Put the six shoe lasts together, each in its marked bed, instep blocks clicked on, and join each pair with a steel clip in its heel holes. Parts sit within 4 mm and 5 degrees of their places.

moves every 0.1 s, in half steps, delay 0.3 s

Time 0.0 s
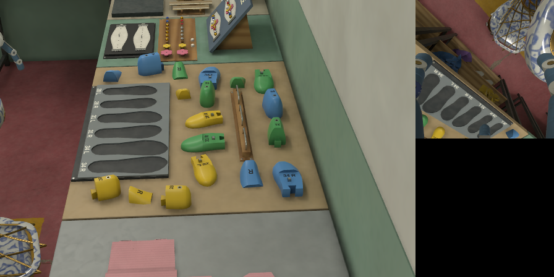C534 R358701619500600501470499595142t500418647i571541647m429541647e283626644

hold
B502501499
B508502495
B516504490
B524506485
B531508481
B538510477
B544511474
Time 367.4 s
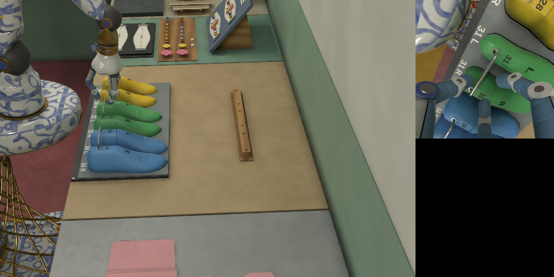C534 R424739658487599500599513504036t500474647i522513647m478513647e372625660

R494522500
R496514501
R494506500
R494500500
R496500499
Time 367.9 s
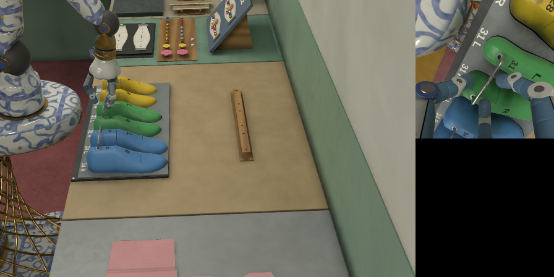C534 R422744658487599500599513504036t500474647i522513647m478513647e373625660

R496500499
R496500499
hold
hold
hold
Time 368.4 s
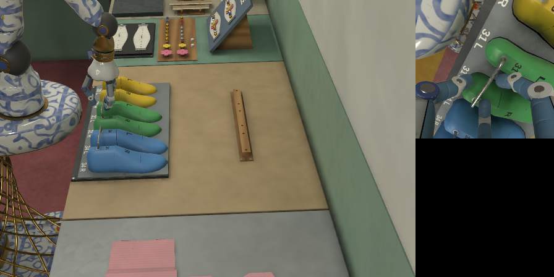C534 R421745658487599500599513504036t500474647i522513647m478513647e373625660

R497498501
hold
R496500499
hold
R498500499
R500500500
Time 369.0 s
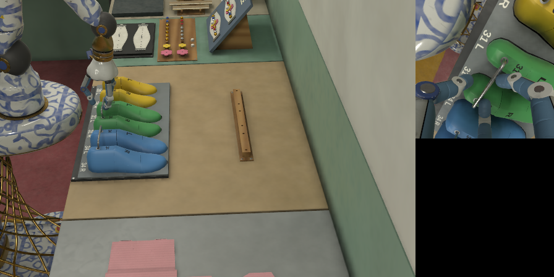C534 R420744658487599500599513504036t500474647i522513647m478513647e372625660

R506502502
R515502500
R518504502
R518504502
R515504500
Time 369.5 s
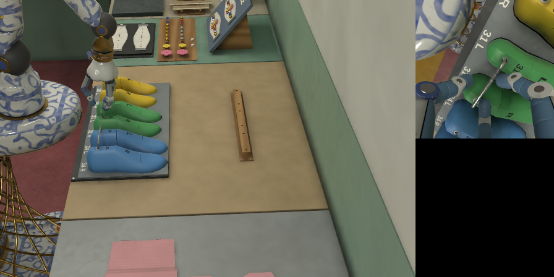C534 R421745658487599500599513504036t500474647i522513647m478513647e373625660

R513502500
R510500501
R506500500
hold
hold
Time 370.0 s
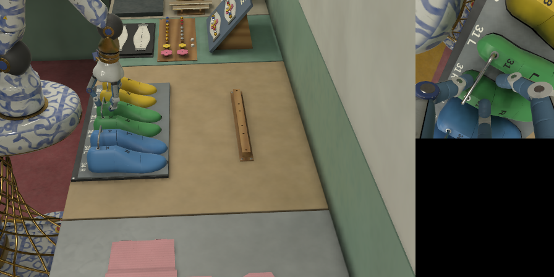C534 R425746658487599500599513504036t500474647i522513647m478513647e377626659

hold
hold
R502500501
hold
hold
hold
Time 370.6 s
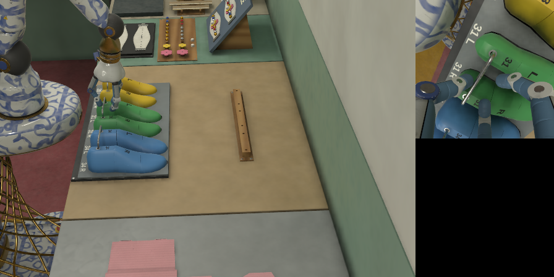C534 R425746658487599500599513504036t500474647i522513647m478513647e378626659

R502498501
hold
hold
hold
hold
R498500499
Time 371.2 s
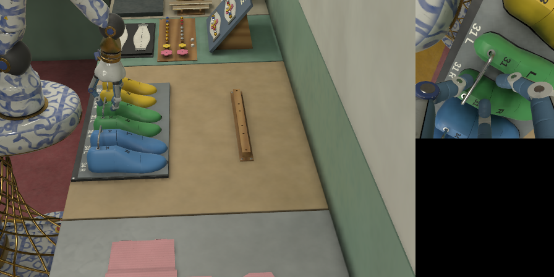C534 R426746658487599500599513504036t500474647i522513647m478513647e378626659

hold
R496500499
R496498499
R494496500
R494488500
R496478501
R498470499
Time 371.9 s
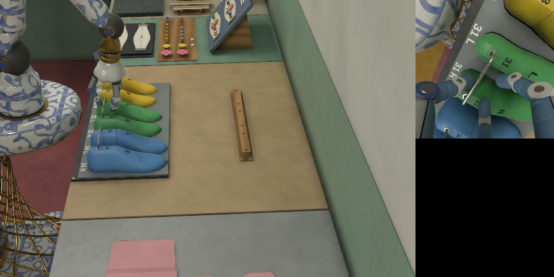C534 R425746658487599500599513504036t500474647i522513647m478513647e377626659

R500470500
R500480500
hold
hold
hold
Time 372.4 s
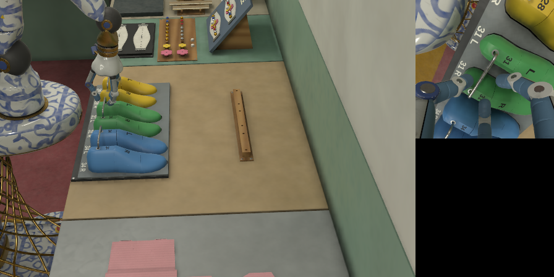C534 R424740658487599500599513504036t500474647i522513647m478513647e372625660

R501478498501500498500t500495500i505503500m495503500
R504450499501500496500t500489500i510506500m491505500
R519418500500500494500t500484500i514508500m487508500
R540404500501500492500t500485500i513507500m487507500
R575412503501500490500t500491500m491505500
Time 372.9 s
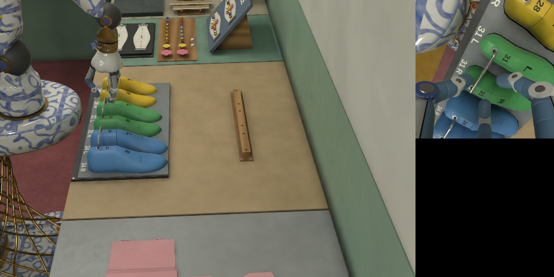C534 R425736658488599500599512504040t500472647i524514647m476514647e370624661

R603440506502500488500
R623474508502500488500
R620500507501500490500i501501500
R591516506501500492500
R558522504
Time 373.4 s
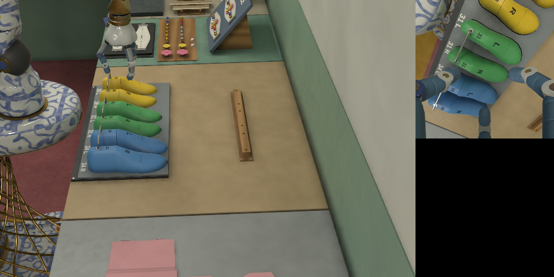C534 R442716659496600501600504504073t500455647i538522647m462522647e367624661

R527516502
hold
hold
R500500500
hold
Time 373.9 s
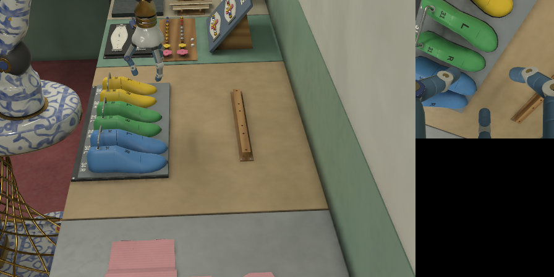C534 R459719659500600501600500504073t500455647i539522647m461522647e384627658

hold
hold
hold
hold
hold
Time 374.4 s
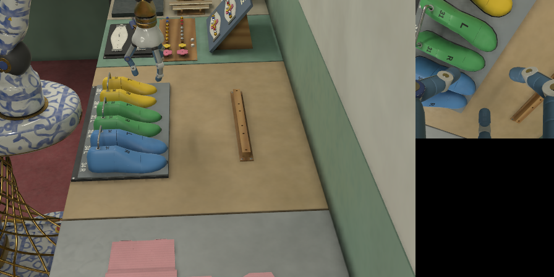C534 R459719659501600501600499504073t500455647i539522647m461522647e384627658

hold
hold
hold
